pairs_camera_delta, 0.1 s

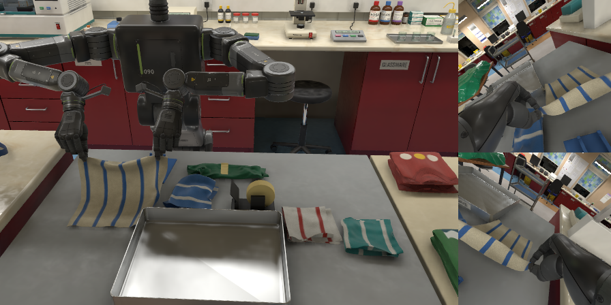R -431 13 1156, 14 90 41, -4 41 -91, 0, tips 15 41 124, 17 53 125, 7 45 63, -10 43 56, -22 42 51. L -204 9 1144, -15 90 41, 4 -41 91, 0, tips 16 -40 124, 18 -55 125, 6 -45 62, -10 -43 56, -22 -42 51. Base. Camera 1520, 0 -86 -51

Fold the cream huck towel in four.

R: position x=-4 y=-15 z=-13 rotation rx=+0.3 ry=-0.7 rz=-0.2 thumb thumb_x=+2 thumb_y=+16 thumb_z=-6 index index_x=+2 index_y=-14 index_z=-6 ring ring_x=+0 ring_y=+0 ring_z=+0 little little_x=+0 little_y=+0 little_z=+0 | L: position x=-2 y=-15 z=-12 rotation rx=+0.8 ry=+0.2 rz=-0.4 thumb thumb_x=+1 thumb_y=-16 thumb_z=-6 index index_x=+1 index_y=+15 index_z=-6 middle middle_x=+0 middle_y=+0 middle_z=+0 ring ring_x=-1 ring_y=+0 ring_z=+0 little little_x=+1 little_y=+1 little_z=+0 | base forward=+0 left=+0 turn_left=+0.0
